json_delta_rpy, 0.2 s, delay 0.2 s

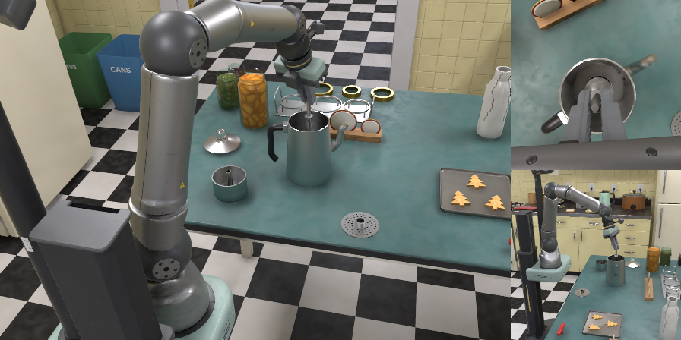R 525 -182 230, 33 -13 -93, -35 -94 0, 9. Camera -534 -394 820, 76 26 -59, 27 -96 -7

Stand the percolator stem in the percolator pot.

{"arm": {"position": {"x": 0.3, "y": -0.1, "z": -20.9}, "grip": 0.00}}
